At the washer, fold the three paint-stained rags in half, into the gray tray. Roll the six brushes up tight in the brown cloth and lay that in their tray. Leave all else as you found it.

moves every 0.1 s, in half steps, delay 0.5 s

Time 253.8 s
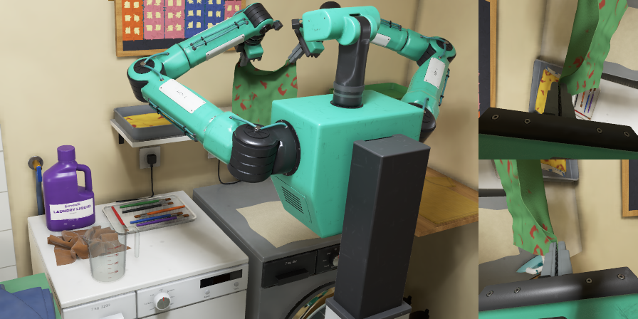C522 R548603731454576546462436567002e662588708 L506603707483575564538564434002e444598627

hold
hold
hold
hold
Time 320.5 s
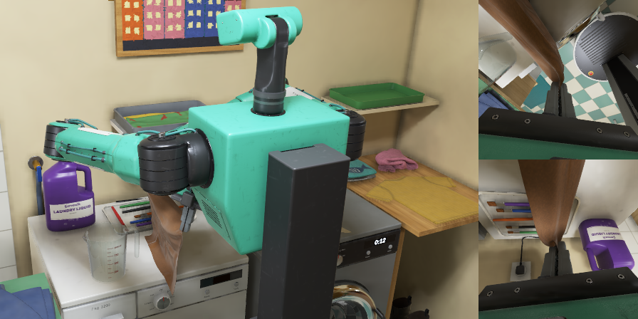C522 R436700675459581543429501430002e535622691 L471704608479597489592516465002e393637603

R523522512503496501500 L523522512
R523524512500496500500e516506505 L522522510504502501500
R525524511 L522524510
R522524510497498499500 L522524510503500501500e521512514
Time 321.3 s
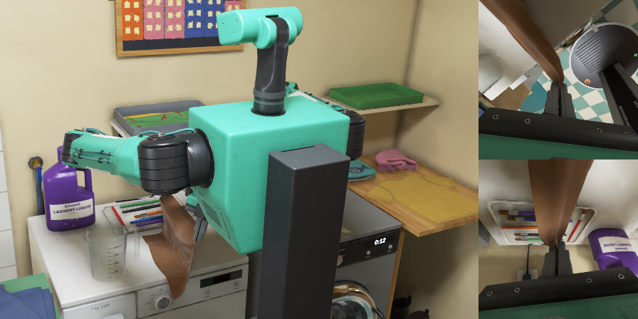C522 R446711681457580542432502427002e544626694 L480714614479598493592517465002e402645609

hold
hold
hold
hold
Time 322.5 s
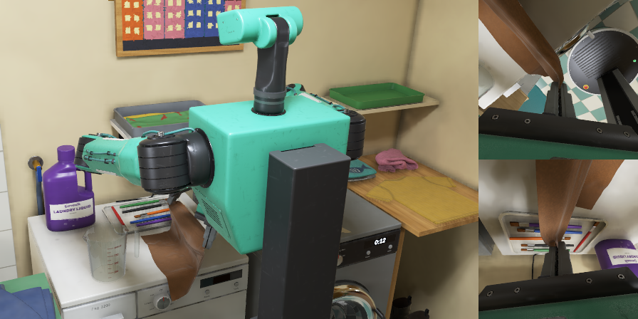C522 R452718684459583537434501425002e550628696 L486721617478597495592519465002e408649613

R509508503497498499500 L509508503
R520520508495498497500 L517518507
R525526513495498497500 L522524510503500501500
R525524513495496497500 L523524512
R525524511495496497500 L523522512503500501500
R523524512495498497500 L520522510
R523526512494498496500 L520524508503500501500
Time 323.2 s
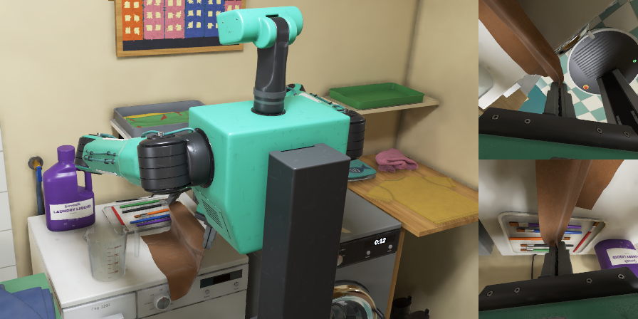C522 R452719684459584536435500424002e550629696 L487722617478597495592519465002e409650614

R523524512494496496500 L520524510
R522522510492496496500 L522522510
R523522512492496496500 L522520510502500499500
R523522512492496496500 L520518510504500501500
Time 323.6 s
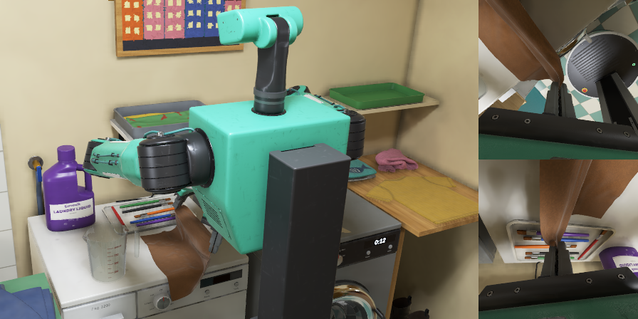C522 R457725688460586532436499423002e555630697 L491727620477597496592520465002e414653616

R522520510492496494500 L520518510
R520518510491496492500 L520516508
R521518512489496493500 L520516508503502501500
R521518512489496493500 L520516508
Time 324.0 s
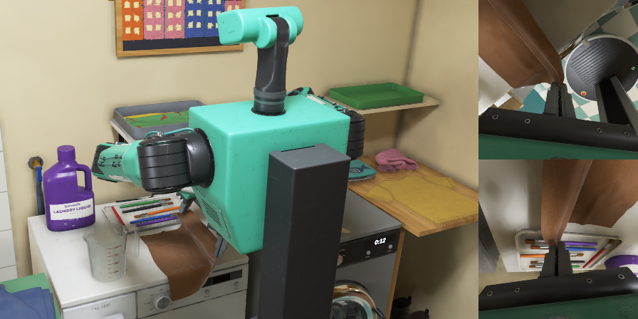C522 R462730690462589526438497422002e558631697 L496732623476597497591521466002e420657618

R523518512489496493500 L520516508503500501500
R523516512489496491500e513514500 L518514511
R522516510489494491500e521528500 L518514509503500501500
R522516510489496493500e515522500 L518514509e521502508
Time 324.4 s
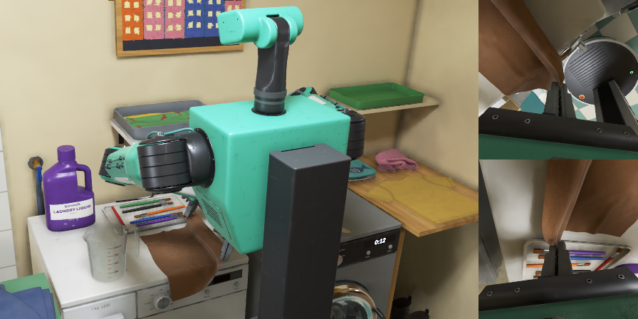C522 R467735693465592520440494420002e560631698 L500737625476597499591522466002e424660619

R520516508490496495500 L520512508
R518512509492498494500 L516510510502500499500
R515510508492498494500 L514510506
R514508506492498496500 L512506505
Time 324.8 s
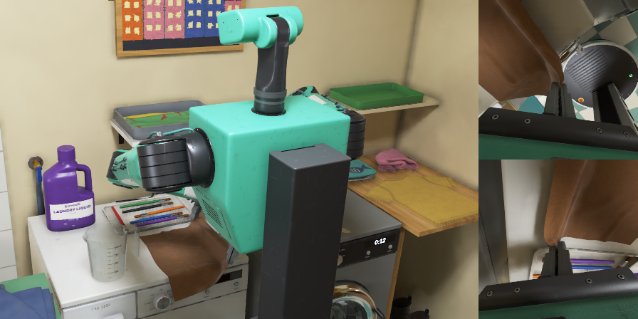C522 R472739696470595511442491419002e562631698 L504740628475597500591524466002e429662620

R512508505494500496500 L510504505
R509504501497500497500 L508502504
R504500501497500499500 L504502501
hold
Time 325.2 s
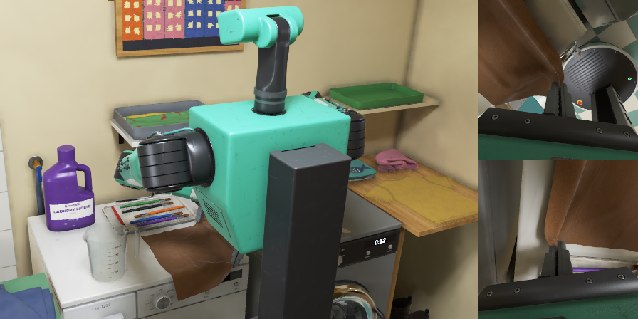C522 R476743699474597503444487418002e565635698 L508743630475597501591524466002e434663622

hold
hold
hold
hold
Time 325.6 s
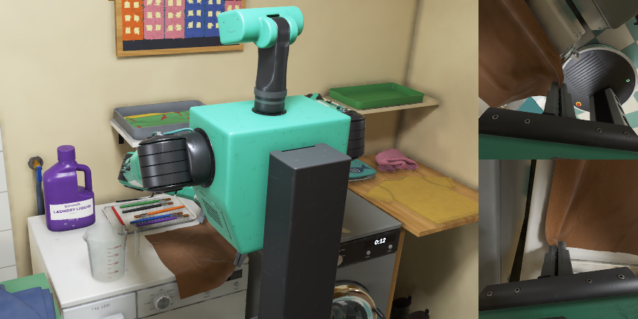C522 R479745700477597498444485419002e566636698 L510745632475597501591524466002e437664622

hold
L499498498500500500510
L501498497500500500505
L501498497500500500503
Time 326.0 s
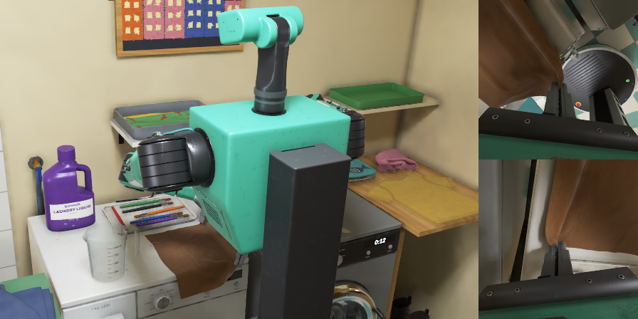C522 R479745701477597497444484419002e567636698 L511745632475597502591524466002e437665622

L503498497
L503496497500500500509
L505492496
L503484497
L503474497
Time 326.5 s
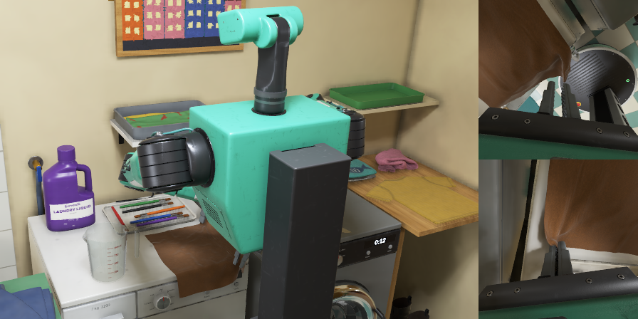C522 R479745701477597497444484419002e567636698 L511745632475597501591524466008e437665622

L501464496
L501458496
L496454495500500500506
L487448494500504500500
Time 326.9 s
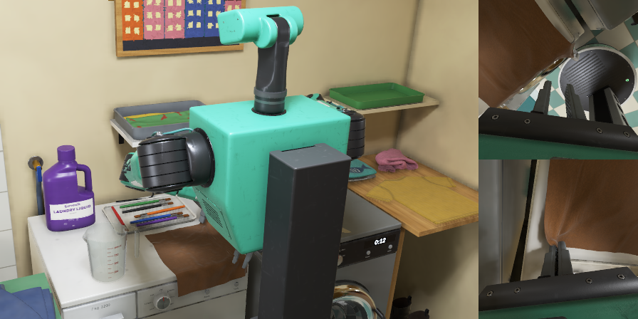C522 R479745701477597497444484419002e567636698 L512744632475597501591524466023e438664622

L472444490499506498506e463460503
L458438488499510496500
L449434485499512496507
R499498498 L445434484498512494500
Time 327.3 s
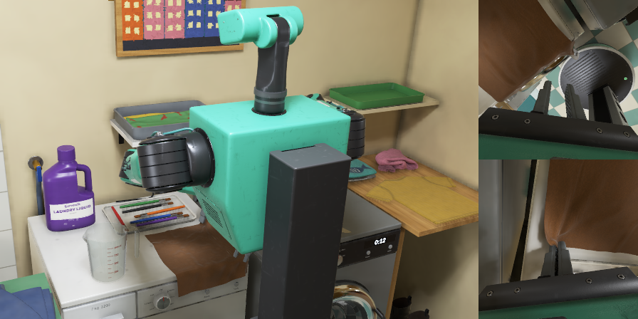C522 R479745701477597497444484419002e567636698 L512738632475597501591524466023e437662623

L445434484498512494507
L445432484499514496500
L445432484499514496506
L445432484499512496500
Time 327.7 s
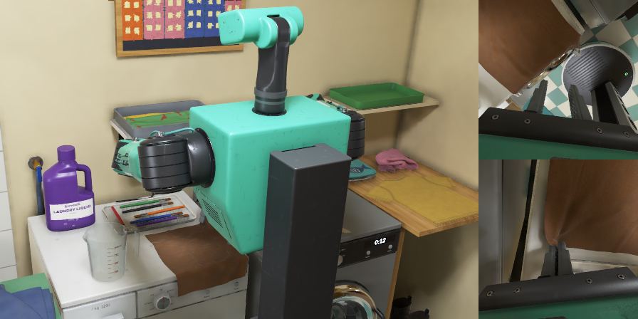C522 R479745701477597497444484419002e567637698 L507726630477597502590522461035e430654624

L443434485497512497506
L443434487497514497500
L443434493499514496506
L443432499499514496500
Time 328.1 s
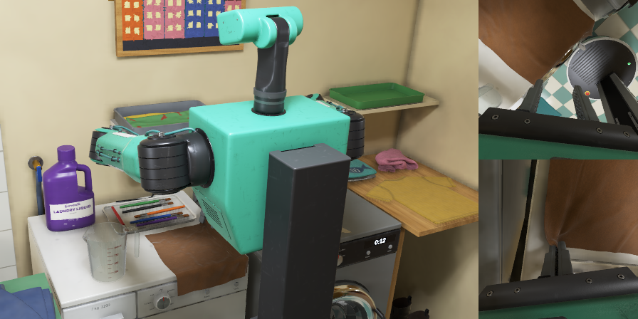C522 R479745701477597497444484419002e567637698 L495712628481598503586518453049e415644619

L442434504499514498505e447444448
L443434506499516498500
L442434508499516498505
L442434508499514498500
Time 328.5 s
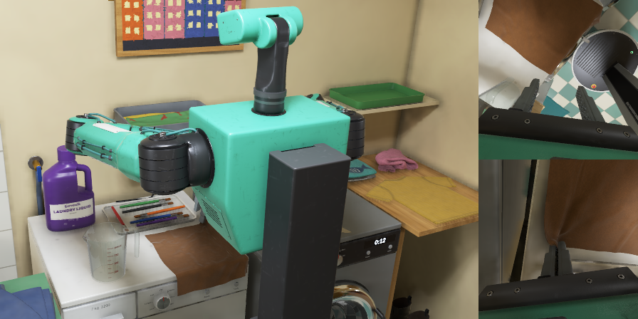C522 R479745701477597497444484419002e567637698 L483697625485599504582515444061e401634611

L442434508499514498506
L442434508499516498500
L441434506499516498505
L443434506500514500500
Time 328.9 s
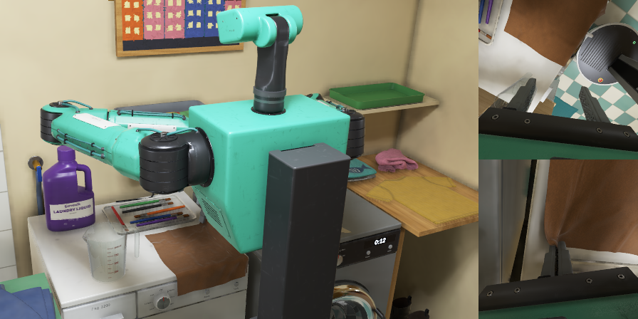C522 R479745701477597497444485419002e567636698 L471683626488599505575513435072e389623600

L444434508500514500505
L444434510499516498500
L444434508499516498505
L444438508499514498500
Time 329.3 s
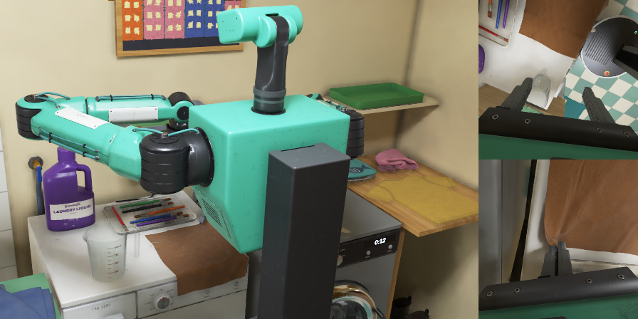C522 R479745701477597497444485419002e567636698 L458669628491599506567511427083e380615586

L449442506499514498500
L463456503500510500500
L476470504502506499500
L490484501
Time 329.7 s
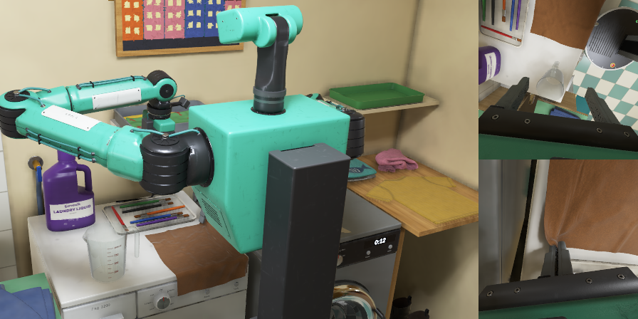C522 R479745701477597497444485419002e567636698 L446655630493600507559510420093e374609574

L500494500500500500503
hold
hold
L501500497
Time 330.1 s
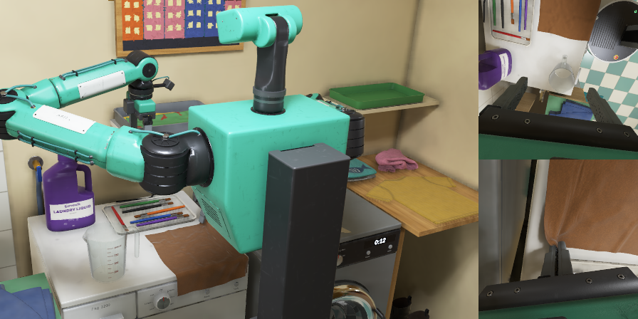C522 R479745701477597497444485419002e567636698 L435644632495600507551508414098e372607566

R501498497
L501498497
hold
hold
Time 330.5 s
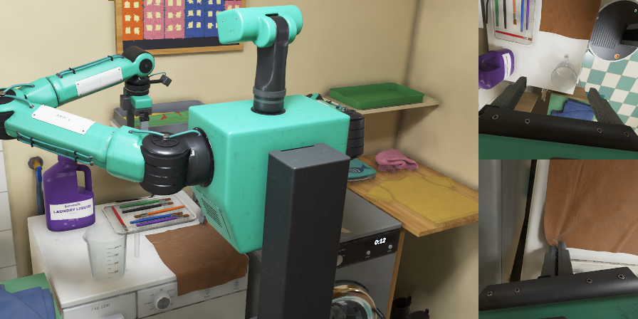C522 R479745701477597497444485419002e567636698 L433642632496600507550508414101e372606565

hold
hold
L504498499
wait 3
R502498499500500500505
R504498499500500500515
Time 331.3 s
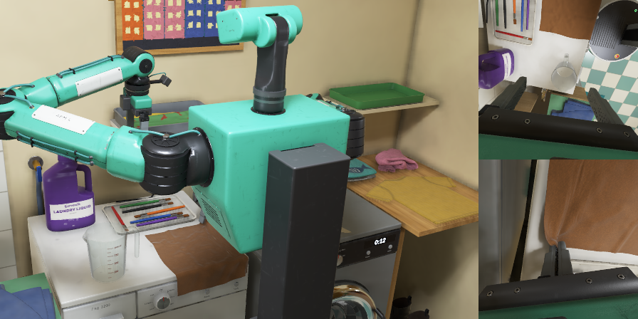C522 R479745701477597497444485419002e567636698 L433642632496600507550508414101e372606564

R504498501
R507496502500500500509
R507492502
R507490502
R508486499
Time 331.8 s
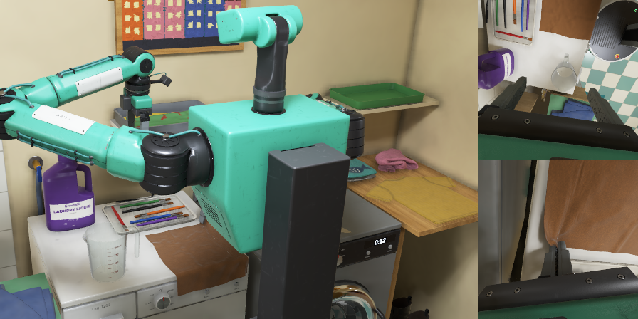C522 R479745701477597497444485419002e567636698 L433642632496600507550508414101e372606565

R510480497
R509478495500502500500
R506482494496506501504 L503498497
R501486491494516500500
